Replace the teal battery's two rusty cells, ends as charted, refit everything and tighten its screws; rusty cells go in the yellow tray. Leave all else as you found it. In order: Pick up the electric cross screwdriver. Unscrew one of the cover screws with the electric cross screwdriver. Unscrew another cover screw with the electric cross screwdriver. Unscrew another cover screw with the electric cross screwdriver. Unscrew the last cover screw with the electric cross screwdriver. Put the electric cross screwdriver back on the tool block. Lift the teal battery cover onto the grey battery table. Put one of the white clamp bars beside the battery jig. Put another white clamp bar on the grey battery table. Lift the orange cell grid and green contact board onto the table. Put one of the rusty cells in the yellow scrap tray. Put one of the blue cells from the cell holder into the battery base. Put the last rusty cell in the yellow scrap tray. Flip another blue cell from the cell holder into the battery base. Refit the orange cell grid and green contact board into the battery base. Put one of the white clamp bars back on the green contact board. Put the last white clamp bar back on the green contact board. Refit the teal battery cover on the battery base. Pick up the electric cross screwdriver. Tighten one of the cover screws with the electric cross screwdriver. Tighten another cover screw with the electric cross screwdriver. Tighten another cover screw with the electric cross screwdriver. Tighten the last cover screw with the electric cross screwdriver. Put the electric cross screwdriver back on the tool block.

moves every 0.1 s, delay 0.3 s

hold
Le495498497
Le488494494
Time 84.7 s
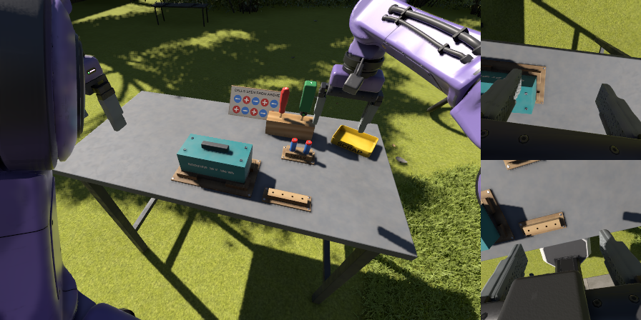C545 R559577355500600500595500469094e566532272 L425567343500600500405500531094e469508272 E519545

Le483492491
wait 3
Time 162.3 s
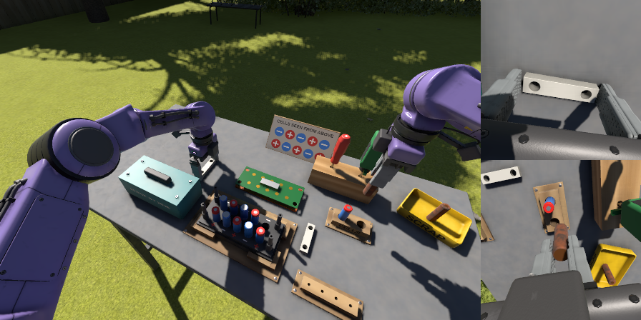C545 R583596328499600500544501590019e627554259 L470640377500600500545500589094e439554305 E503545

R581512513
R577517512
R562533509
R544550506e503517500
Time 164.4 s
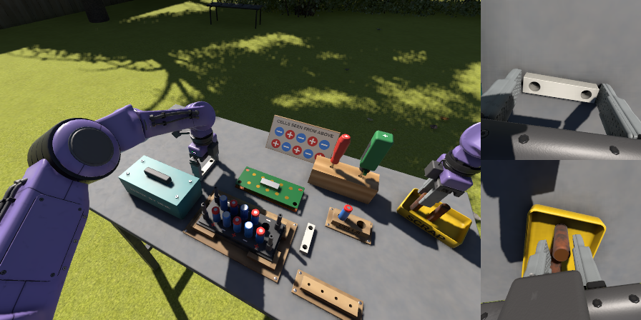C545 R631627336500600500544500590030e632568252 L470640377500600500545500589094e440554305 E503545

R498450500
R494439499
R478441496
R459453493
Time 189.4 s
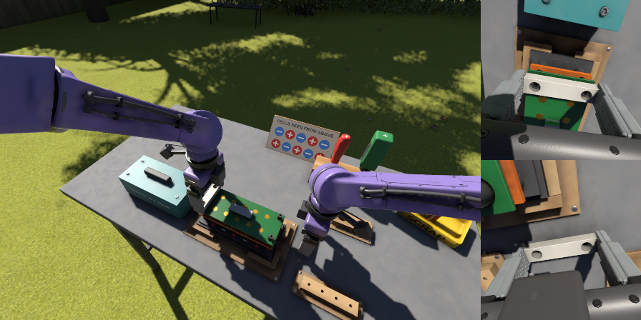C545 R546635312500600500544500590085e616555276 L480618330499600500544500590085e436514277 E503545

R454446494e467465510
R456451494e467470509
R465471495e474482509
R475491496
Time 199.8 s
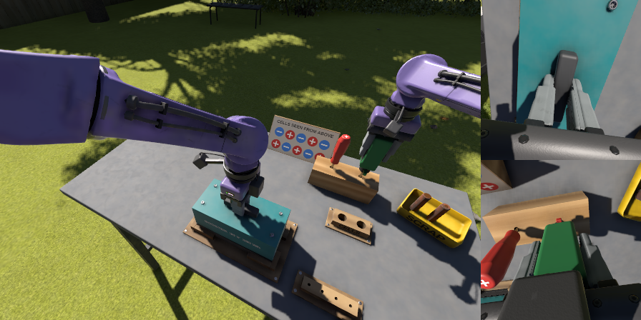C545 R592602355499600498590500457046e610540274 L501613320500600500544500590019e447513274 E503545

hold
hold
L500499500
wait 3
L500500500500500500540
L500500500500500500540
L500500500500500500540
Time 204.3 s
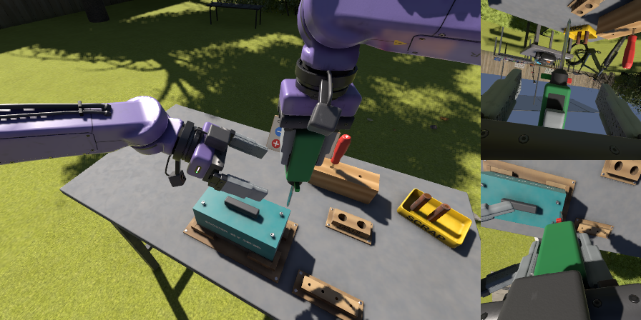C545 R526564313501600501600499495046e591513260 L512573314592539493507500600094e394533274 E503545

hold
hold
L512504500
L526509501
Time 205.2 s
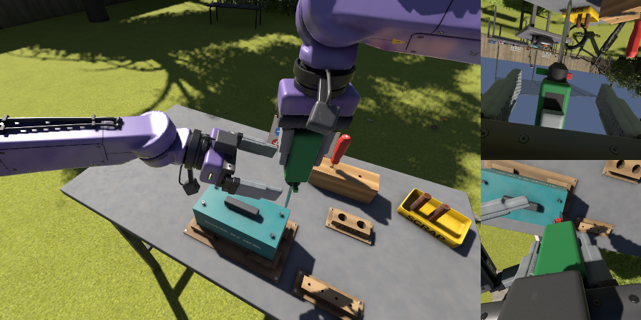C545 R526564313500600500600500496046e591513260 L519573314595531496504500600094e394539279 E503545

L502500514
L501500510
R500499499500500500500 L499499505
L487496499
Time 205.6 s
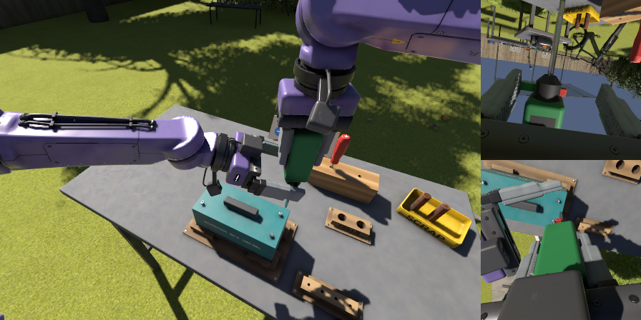C545 R526564313500600500600500496046e590513260 L528577317595531496504500600094e401540286 E503545

R499498496 L472491497
R496493490 L450489500501501503500
R490487483e499498497 L435491506501503507500
R484484474e502500499 L426503515502507517500
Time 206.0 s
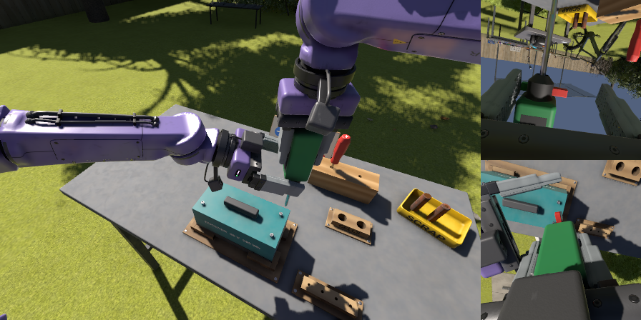C545 R525564313500600501600501496046e590513259 L528576319595531496504500600094e401540287 E503545

R482489469e504504504 L423516524502510528500
R487510477e507507508 L423526530504512535500
R494532488e509510512 L422530534506512539500
R499541497 L421531536507512539500
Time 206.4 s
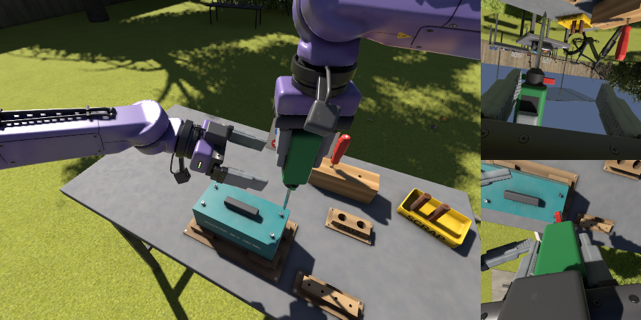C545 R523561309500600500600500496046e591513259 L509574321592538494507499600094e391538276 E503545

R500535500 L420530536509512539500
R500520500 L419529536510512538500
L418527536512512537500
L419526537513512537500
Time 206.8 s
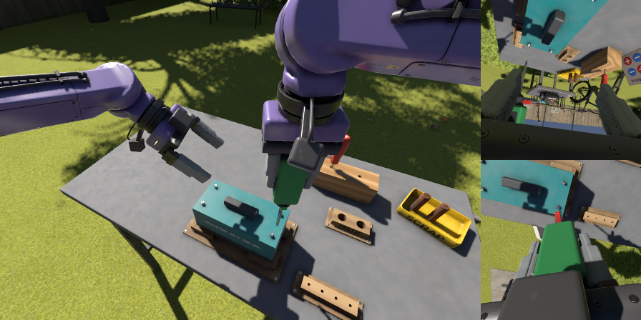C545 R520568303500600500600500496046e593516262 L483583331569571486521499598094e395531273 E503545

L422524536513512535500
L434519531512510530500
L449514524510508523500
L469508514507505514500
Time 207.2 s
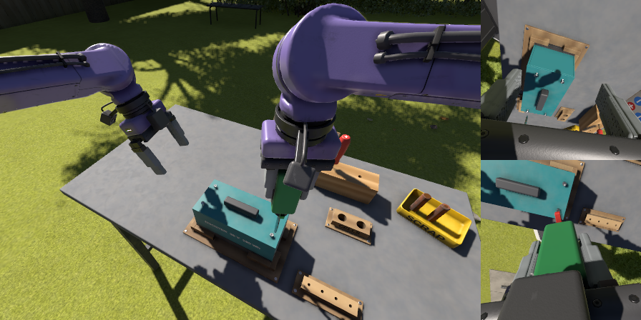C545 R520574303500600500600500496046e594517263 L456593343531594489534499594094e402527275 E503545

hold
R500499499 L495501502501501503500
hold
hold
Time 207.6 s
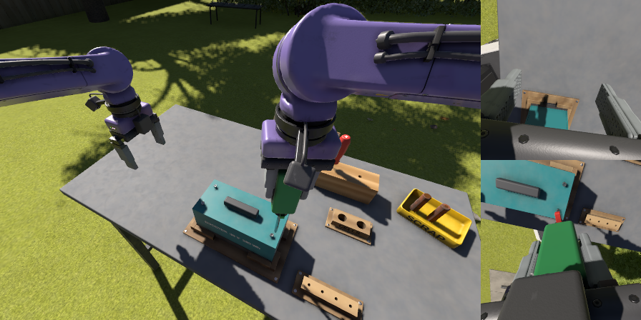C545 R520574303500600500600500496046e594517263 L437598352503600499544500590094e405525276 E503545

R497500500
R495502499
R495506499
R497510499
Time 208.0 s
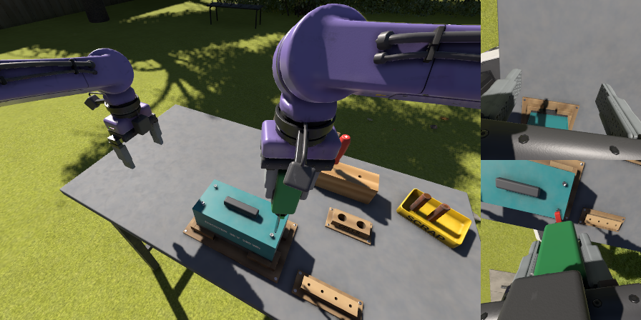C545 R520574303500600500600500496046e594517263 L436599352500600500545500589094e405525276 E503545

R499512500
R500511500
R500508500
hold
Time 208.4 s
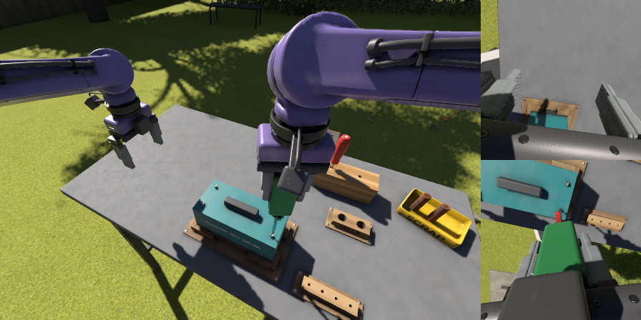C545 R519576303500600500600500496046e593517264 L436599352500600500545500589094e405525276 E503545

hold
hold
hold
hold
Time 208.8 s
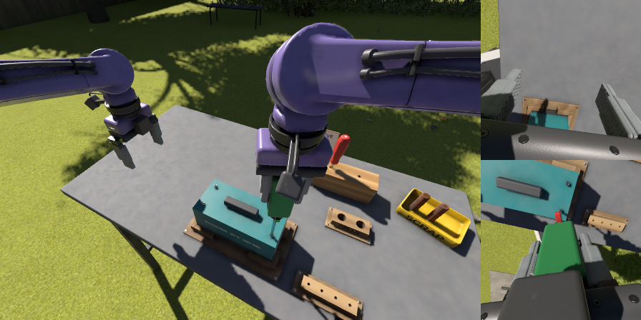C545 R518577303500600501600500496046e593517265 L436599352500600500545500589094e405525277 E503545

hold
R501508501
hold
R501509501
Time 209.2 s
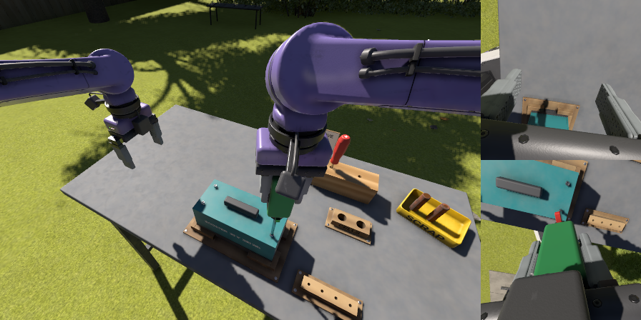C545 R518577303500600501600500496046e593517265 L436599352500600500545500589094e405525277 E503545

hold
hold
hold
hold
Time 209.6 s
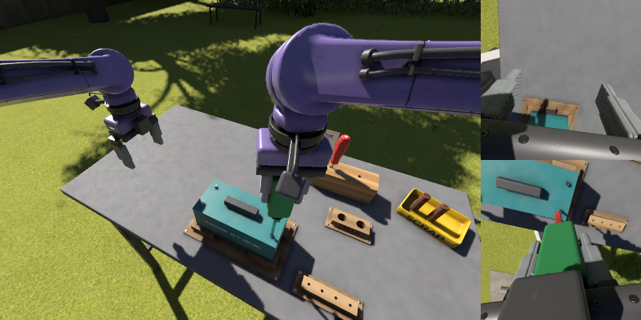C545 R518577303500600501600500496046e593517265 L436599352500600500545500589094e405525277 E503545

hold
R501509500
hold
hold
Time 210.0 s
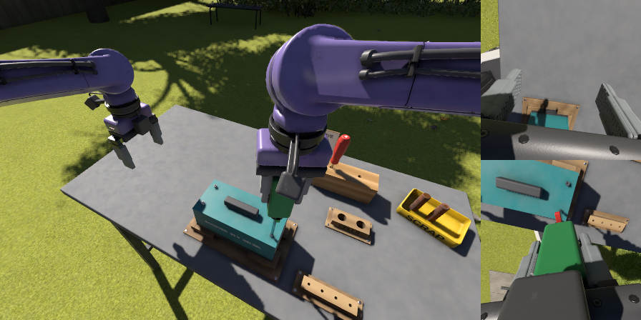C545 R518577303500600501600500496046e593517265 L436599352500600500545500589094e405525277 E503545

R500509501
hold
hold
hold
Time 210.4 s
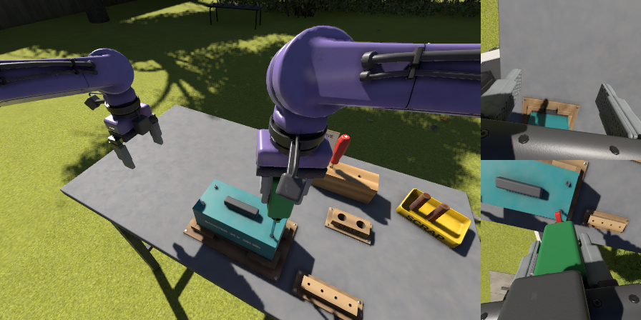C545 R518578303500600501600500496046e593517265 L436599352500600500545500589094e405525277 E503545

R501509501
hold
hold
hold
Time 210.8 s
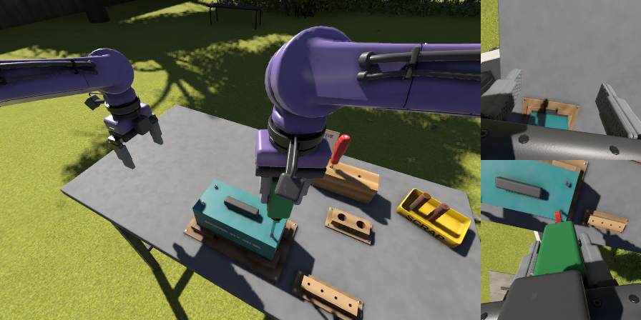C545 R518578303500600501600500496046e593517265 L436599352500600500545500589094e405525277 E503545

hold
hold
L501500501
hold
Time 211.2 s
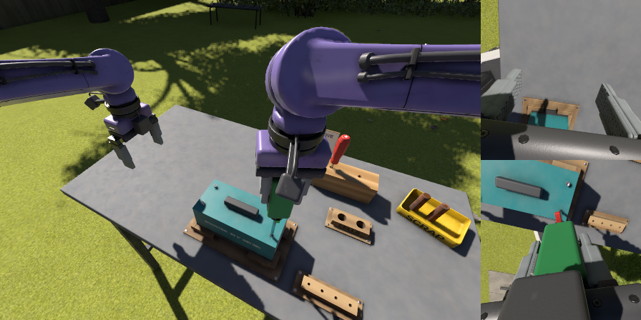C545 R518578303500600501600500497046e593517265 L436599352500600500545500589094e405525277 E503545

hold
hold
R501505500
R501502500e502503502
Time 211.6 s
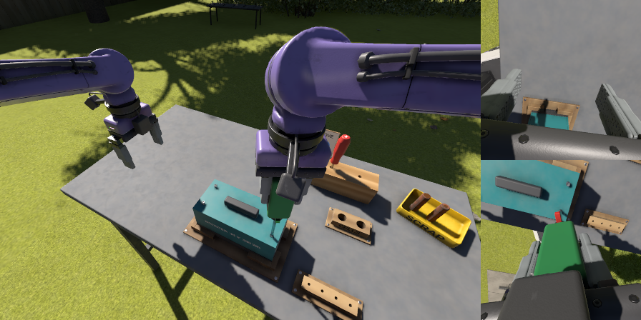C545 R518578303500600500600500498046e593517265 L436599352500600500545500589094e405525277 E503545

R501501501500499500500
R501498501500496500500
R500485500500496500500
R497470502
R483456508
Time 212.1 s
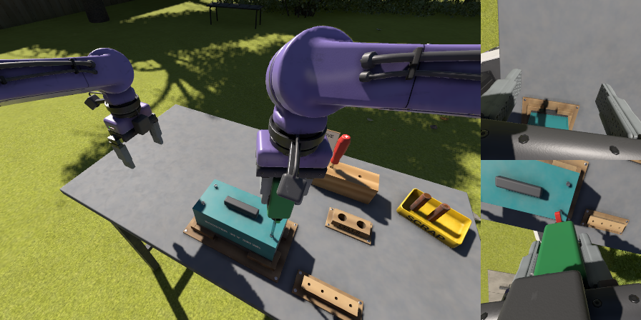C545 R518578303500600500600500498046e593518265 L436599352500600500545500589094e405525277 E503545

R465454516e459486507
R447461525e442490518
R436471532e431496523
R432479535e424503524
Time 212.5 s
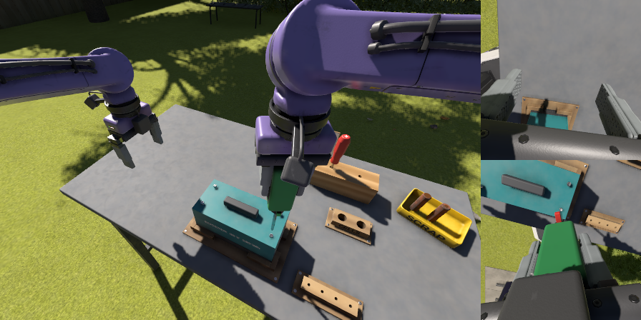C545 R517570304500600500600500501046e591516264 L436598352500600500545500589094e405525276 E503545

R431483535e421511522
R435496532
R443513528
R462536519
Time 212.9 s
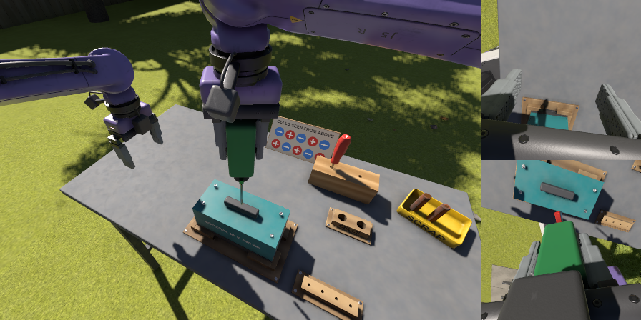C545 R498558313501600500600499501046e569513270 L436599352500600500545500589094e405525276 E503545

R481551510
R496550503e507509512
R502539500
R502526499
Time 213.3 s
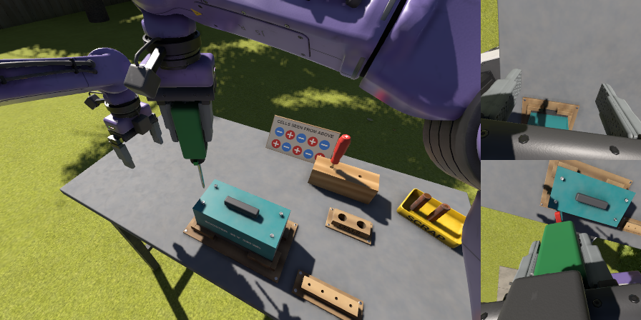C545 R478561323501600500600499501046e547520276 L436599352500600500545500589094e406525276 E503545

R500518500
R500511500
hold
R500507500
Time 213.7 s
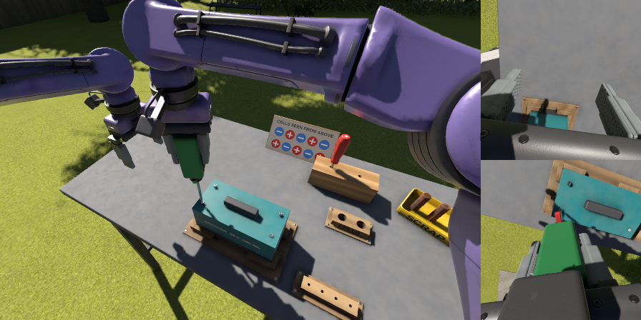C545 R476575323500600500600500501046e548523280 L436598352500600500545500589094e405525276 E503545

hold
hold
hold
R500508500
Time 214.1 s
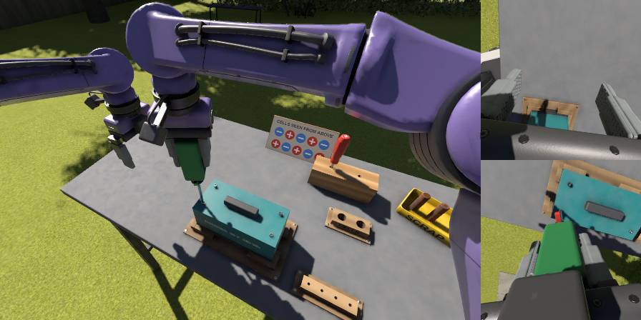C545 R477577324500600501600500501046e548523280 L436598352500600500545500589094e405525277 E503545

R500509500
R500510501
hold
R499510501
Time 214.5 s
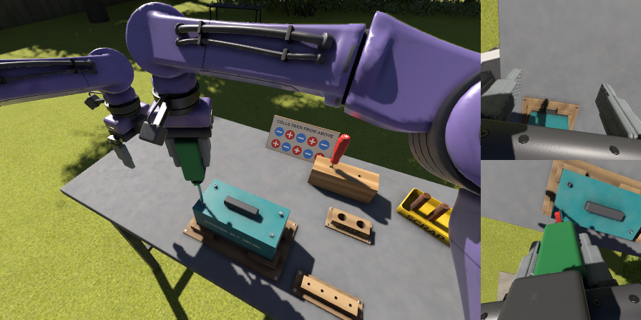C545 R477577324500600501600500501046e548523280 L436598352500600500545500589094e405525277 E503545

hold
R500510501
R500510501
R500510501
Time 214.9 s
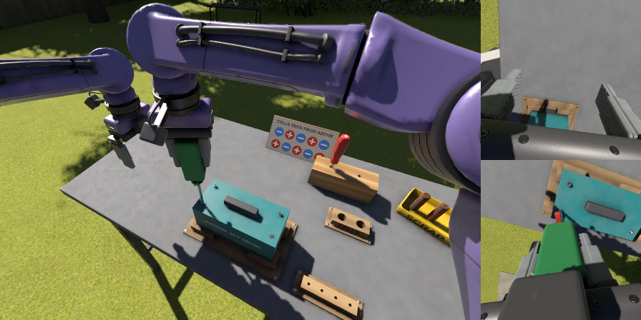C545 R477577324500600501600500501046e548523280 L436598352500600500545500589094e405525277 E503545

hold
hold
R499511501
hold
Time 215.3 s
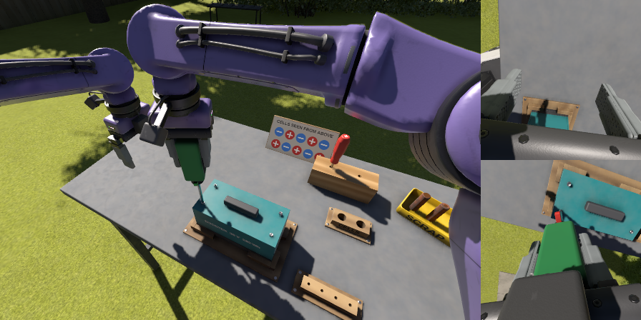C545 R477577324500600501600500501046e548523280 L436598352500600500545500589094e405525277 E503545

hold
hold
hold
hold
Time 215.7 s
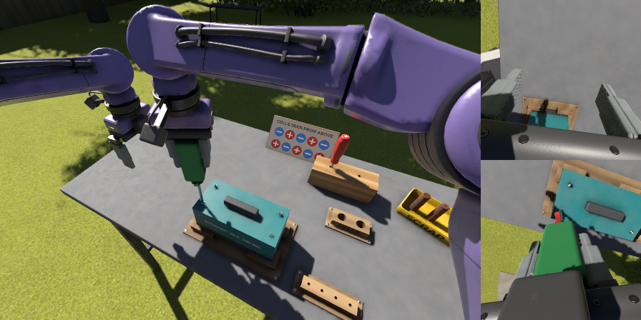C545 R476577324500600501600500501046e548523280 L436598352500600500545500589094e405525277 E503545

R500511501
hold
hold
hold
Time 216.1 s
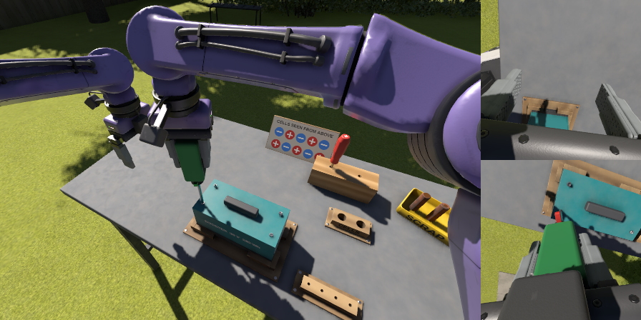C545 R476577324500600501600500501046e548523280 L436598352500600500545500589094e405525277 E503545

hold
hold
hold
hold
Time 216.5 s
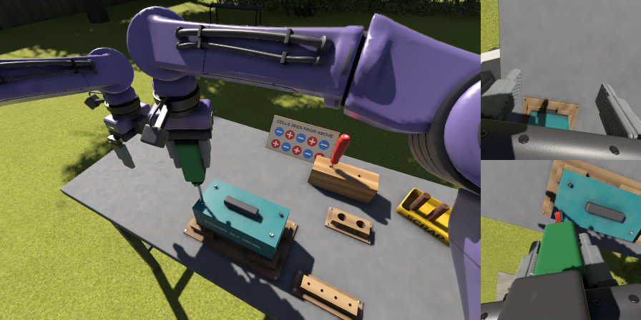C545 R477578324500600501600500503046e548523281 L436598352500600500545500589094e405525277 E503545

hold
R500506501
R500502501499501500500
R500501501499498500500
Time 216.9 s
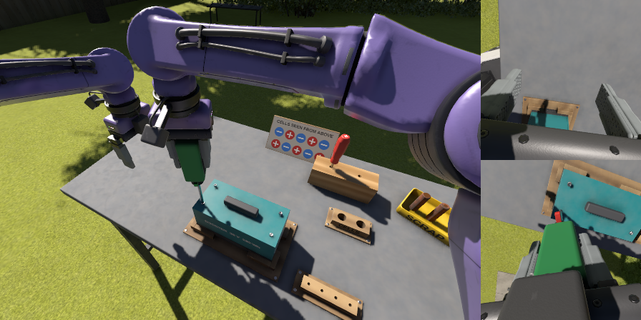C545 R477578324500600501600500502046e548523281 L436598352500600500545500589094e405525277 E503545

R500498501499496500500
R500487500499496500500
R501474501
R507461512e495500499
R514458525
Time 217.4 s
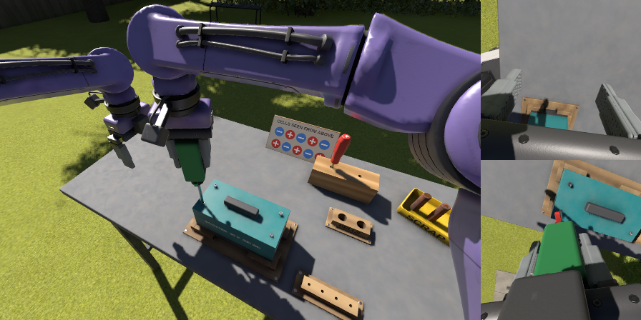C545 R477577324500600500600500504046e549523280 L436598352500600500545500589094e405525276 E503545

R519470536
R520489538
R514515527
R507532514
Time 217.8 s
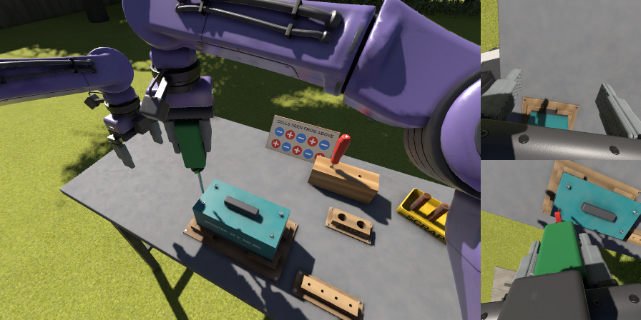C545 R478567327500600500600500506046e547523280 L436598352500600500545500589094e405525277 E503545

R502536503e513506509
R501528499
R501520499
R500515499
